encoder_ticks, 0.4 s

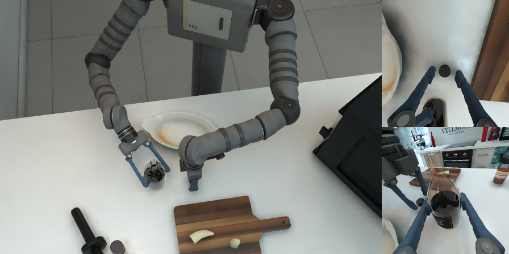R joints 39 28 -39 97 -128 51 -33, 662 -16 74, 53 76 -37, 82 -58 0, 75. L joints 82 22 -82 75 -136 113 128, 618 106 30, 0 0 -100, 92 39 0, 55. Camera 1163 239 1506, -45 -12 -89, -29 96 2
2497,2366,1602,3148,596,2634,1669,75,2976,2297,1118,2898,498,3338,3502,55

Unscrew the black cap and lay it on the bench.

2506,2399,1599,3212,643,2636,1553,62,3054,2354,1142,3043,478,3394,3493,55
